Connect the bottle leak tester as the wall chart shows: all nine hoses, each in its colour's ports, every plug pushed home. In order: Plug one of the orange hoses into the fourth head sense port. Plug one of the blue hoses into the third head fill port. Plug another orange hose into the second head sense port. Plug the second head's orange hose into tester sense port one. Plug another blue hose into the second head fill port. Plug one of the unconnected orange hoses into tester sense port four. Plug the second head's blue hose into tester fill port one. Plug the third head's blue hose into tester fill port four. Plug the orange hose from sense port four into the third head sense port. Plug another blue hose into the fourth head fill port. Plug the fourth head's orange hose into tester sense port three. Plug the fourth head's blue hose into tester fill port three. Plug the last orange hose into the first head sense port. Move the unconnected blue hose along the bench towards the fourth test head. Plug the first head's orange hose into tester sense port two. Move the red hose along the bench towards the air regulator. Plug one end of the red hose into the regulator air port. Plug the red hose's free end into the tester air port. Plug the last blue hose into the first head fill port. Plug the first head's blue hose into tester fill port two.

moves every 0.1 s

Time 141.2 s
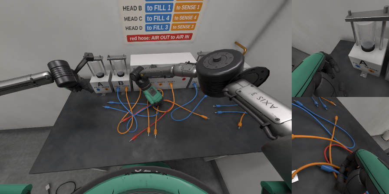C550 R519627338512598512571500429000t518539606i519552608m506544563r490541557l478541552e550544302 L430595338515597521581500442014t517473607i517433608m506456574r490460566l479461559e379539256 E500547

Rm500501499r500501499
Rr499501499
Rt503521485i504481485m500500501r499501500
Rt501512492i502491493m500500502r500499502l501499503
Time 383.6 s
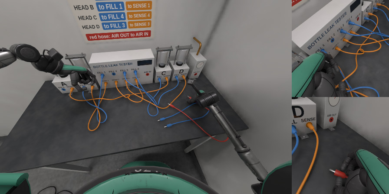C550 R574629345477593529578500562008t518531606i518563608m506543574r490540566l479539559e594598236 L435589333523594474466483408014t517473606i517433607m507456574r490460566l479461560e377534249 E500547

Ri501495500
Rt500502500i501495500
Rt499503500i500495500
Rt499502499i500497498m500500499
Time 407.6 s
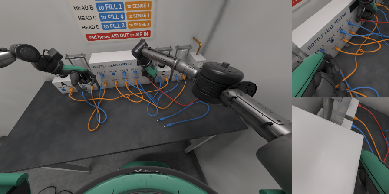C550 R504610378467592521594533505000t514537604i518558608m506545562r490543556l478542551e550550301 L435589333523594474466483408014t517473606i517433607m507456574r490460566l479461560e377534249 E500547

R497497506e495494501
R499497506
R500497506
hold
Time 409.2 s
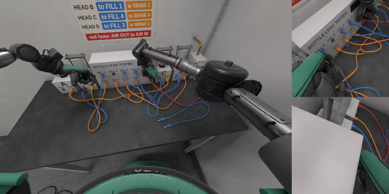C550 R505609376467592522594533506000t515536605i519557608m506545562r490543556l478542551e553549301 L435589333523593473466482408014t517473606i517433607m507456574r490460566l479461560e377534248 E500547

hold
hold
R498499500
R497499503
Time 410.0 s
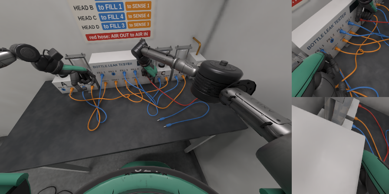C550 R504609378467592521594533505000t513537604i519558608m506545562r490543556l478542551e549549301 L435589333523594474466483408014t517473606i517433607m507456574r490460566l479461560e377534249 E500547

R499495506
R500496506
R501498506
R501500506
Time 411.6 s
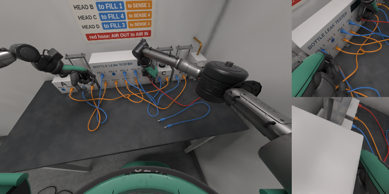C550 R505609376467592522594533506000t515536605i519557608m506545562r490543556l478542551e553550300 L435589333523593473466482408014t517473606i517433607m507456574r490460566l479461560e377534248 E500547

hold
hold
R499499500
R497499502
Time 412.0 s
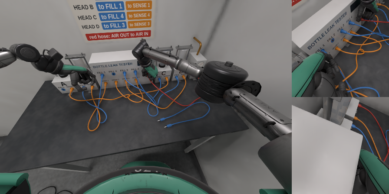C550 R505609376467592521594533506000t514536604i519557608m506545562r490543556l478542551e552550301 L435589333523594473466482408014t517473606i517433607m507456574r490460566l479461560e377534248 E500547

R496499506t505520488i504478485
R495499509i505478484
R496497508t507520487i505477483
R497496507t507520488
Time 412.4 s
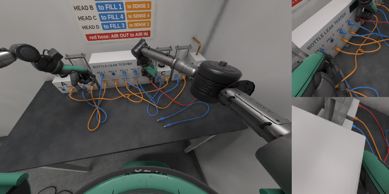C550 R504609378467592521594533505000t513537604i518558608m506545562r490543556l478542551e548549301 L435589334523594474466483408014t517473606i517433607m507456574r490460566l479461560e376534250 E500547

R499496507t508520488
R500496507
R500498507
R501500507
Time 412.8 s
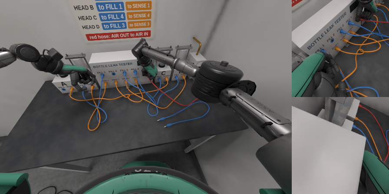C550 R504609378467592521594533505000t512537604i518558608m506545562r490543556l478542551e549549301 L435589333523594474466483408014t517473606i517433607m507456574r490460566l479461560e377534249 E500547

R500501507
R499503507
R498503506
R496502506
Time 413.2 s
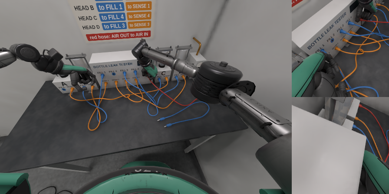C550 R504610379467592522594533505000t512537604i518557608m506545562r490543556l478542551e549550302 L435589334523594474466483408014t517473606i517433607m507456574r490460566l479461560e377534250 E500547

R496500506
R496499505
R498498503
R500499500
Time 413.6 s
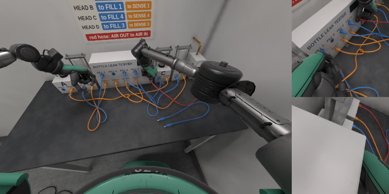C550 R504609378467592522594533505000t513537604i518558608m506545562r490543556l478542551e549550301 L435589333523594474466483408014t517473606i517433607m507456574r490460566l479461560e377534249 E500547

R501499498
R502499496
R501499496
R501499497t505520489i505479485
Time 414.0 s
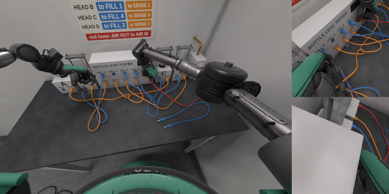C550 R505609376467592522594533506000t515536604i519557608m506545562r490543556l478542551e553550300 L435589333523593473466482408014t517473606i517433607m507456574r490460566l479461560e377534248 E500547

Rt505520488i505478484
Rt505521487i505477483
hold
R501499495
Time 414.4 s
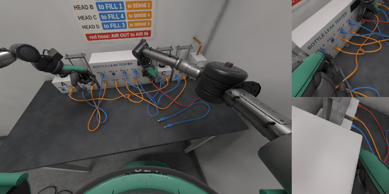C550 R505609376467592522594533506000t514536604i519557608m506545562r490543556l478542551e553550301 L435589333523594473466482408014t517473606i517433607m507456574r490460566l479461560e377534248 E500547

R501499491
R502499488
R503499487t506518489i504480486r500500499
R503500486t506514493i503483490m500500499l500500499
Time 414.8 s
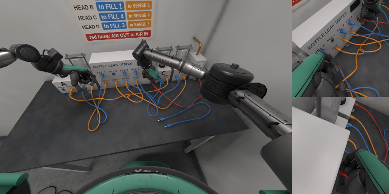C550 R505609373467592522594533506000t513536604i519557608m506545562r490543556l478542551e558551301 L435589333523594473466482408014t517473606i517433607m507456574r490460566l479461560e377534249 E500547

R502501486501500501500t505510496i502487493r500501498
R503501488503499501500t505509496i502488493r500500499
R503501489504498501500l501500500
R503501489504498501500t504512494i501486491m500500501r500500501
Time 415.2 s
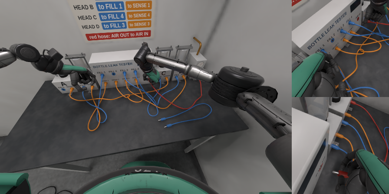C550 R507609367465590525594534508001t514536605i520557609m506545562r490544555l477542550e566553300 L435589333523593473466482408014t517473606i517433607m507456574r490460566l479461560e377534249 E500547

R502501490502498501500t503510495i501488492
R501500494501499501500
Rl500500501
R500500500
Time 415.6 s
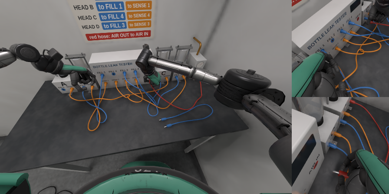C550 R507610364464589527593535511001t514536605i518558609m506545562r490544556l478542551e569554299 L435589333523594473466482408014t517473606i517433607m507456574r490460566l479461560e377534249 E500547

hold
hold
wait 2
R498499507498503499500
R496498514496505499500e477492505
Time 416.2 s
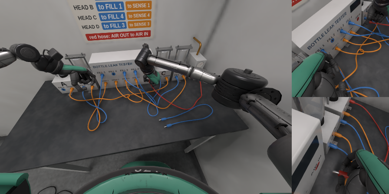C550 R507610366465590526594534507001t514536605i518558609m506545562r490544556l478542551e567554299 L435589333523594474466482408014t517473606i517433607m507456574r490460566l479461560e377534249 E500547

R496498516495506499500
R496498515495506499500
R497499512
R498498510
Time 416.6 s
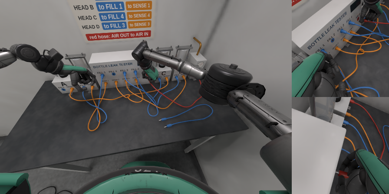C550 R505610372468592523594533500001t514536605i518558609m506545562r490544556l478542551e557551301 L435589333523594473466482408014t517473606i517433607m507456574r490460566l479461560e377534249 E500547

R500499509500500500500
R499499508
R499499507
R498499506
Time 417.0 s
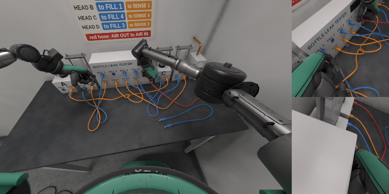C550 R505609375467592522594533500001t514536605i518558609m506545562r490544556l478542551e552550301 L435589333523594473466482408014t517473606i517433607m507456574r490460566l479461560e377534249 E500547

hold
Rt503511495i502486492r500499500
Rt504513494i503484490
R500500501t504515492i502482488
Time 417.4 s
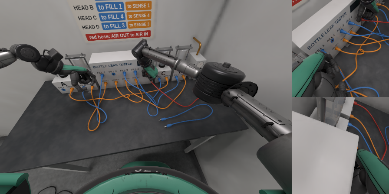C550 R505610376468592522594533499000t514536605i522557609m506545562r490543556l478542551e551550301 L435589333523594474466482408014t517473606i517433607m507456574r490460566l479461560e377534249 E500547

Rt506519490i501479485
R499499502t507521488i504477483
R498499503t508522487i505477482
R498499504t507517490i504481486m500499502r500500501l501499501
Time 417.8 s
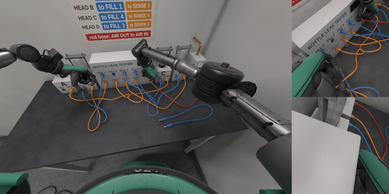C550 R505610377468592522594533499000t513537604i519557609m506545563r490543556l478542551e550550301 L435589333523594474466483408014t517473606i517433607m507456574r490460566l479461560e377534249 E500547

R499499503t506506498i502493494m500499506r500499504l501499502
Rt505496501i500504498m500497508r500499506l501497506
Rt504494502i499506499m500499509r500498508l501498507
Rt503494502i498505500
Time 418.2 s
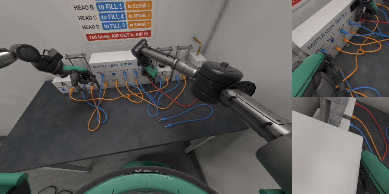C550 R505609377468592523594533500006t517532606i518562607m506543572r490541564l479539558e550550300 L435589333523594473466482408014t517473606i517433607m507456574r490460566l479461560e377534249 E500547

Ri498504500r500499503l500500502
R501500497t500499500i499501500m500501502r500500501l500500501
R501501494t500501500i500499500r500500501
R501501494
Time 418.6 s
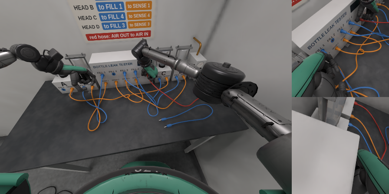C550 R505609376468592523594533500009t518530607i518564608m507544574r490540566l479539559e551550301 L435589333523594473466482408014t517473606i517433607m507456574r490460566l479461560e377534249 E500547

hold
hold
R500499500t500501500i500498500
Rt500504500i501495500
hold
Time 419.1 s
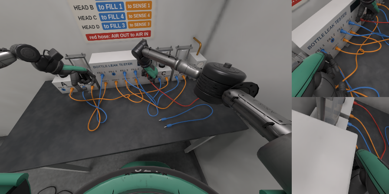C550 R505609375468592523594533500006t518532607i518562608m507544575r490540566l479539559e552550301 L435589333523594473466482408014t517473606i517433607m507456574r490460566l479461560e377534249 E500547

Rt499504500
Rt500500499i500498499
Rt501509494i502489494m500500497r500500498l500500499
Rt503517489i504482488r500500497l501500497
